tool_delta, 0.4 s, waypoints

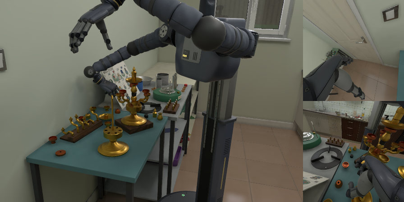R -227 512 1560, 17 88 44, 93 -1 -36, 31, tips 16 15 108, 16 79 109, 6 44 74, -10 40 66, -22 39 59. L -184 108 809, 0 100 0, 84 0 54, 96, tips 15 12 123, 21 -106 124, 4 -106 125, -13 -107 122, -28 -104 102. Base. Camera 656, 1 33 94, 100 -3 0

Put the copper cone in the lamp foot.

R498490625523500459499t500500500m500500500r500500500l501500499 L500500500
